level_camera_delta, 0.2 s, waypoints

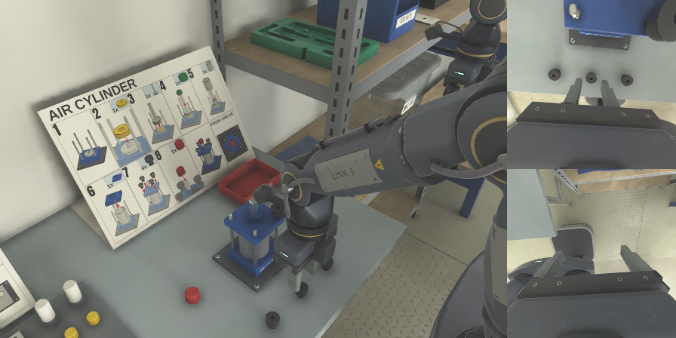R 409 444 738, 0 100 0, 67 0 74, 110. L 78 592 445, 0 100 1, 67 0 74, 36. Base. Camera 650, -1 62 78, 100 1 0

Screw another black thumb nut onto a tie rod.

R500500500500500500500 L500499500500501500500 B500500500
